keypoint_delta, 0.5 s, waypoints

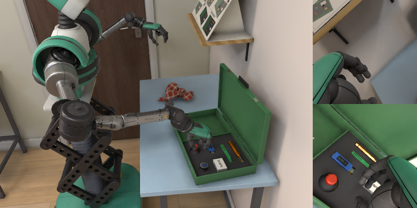R 116 761 849, 0 100 0, 95 0 30, 22, tips 16 31 123, 23 67 125, 6 67 124, -10 40 65, -21 39 58. L -15 590 1560, 37 92 -8, -90 38 19, 36, tips 15 -22 124, 24 -73 125, 6 -72 125, -10 -40 66, -21 -39 60. Base. Camera 855, -4 54 84, 100 7 0

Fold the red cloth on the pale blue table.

R458499642497499491500499513t499495502i501501501m500501501r500500501l500500501 L511513496504497498481507487t500496500i500504500m500504500r500501500l500500499 B500500500
